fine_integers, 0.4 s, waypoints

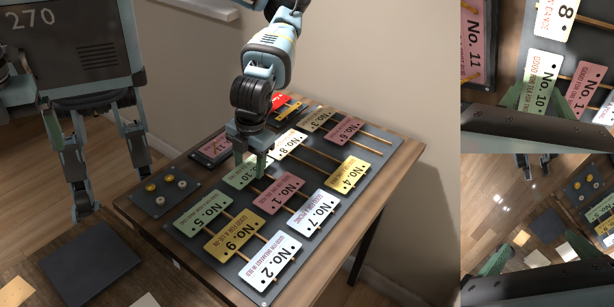R 425 -80 254, 0 0 -100, 0 100 0, 110. L 371 356 34, -1 1 -100, 87 50 0, 57. Base. Camera 976 110 627, -73 24 -64, 32 95 -2
42487,-8007,25445,8,31415,0,11000,37070,35577,3377,-15734,-27091,-20,5712,0,0,0

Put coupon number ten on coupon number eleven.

42468,-8013,25448,7,31413,1,11000,30423,34676,8377,-15727,-27081,-21,5112,-2,9,-1
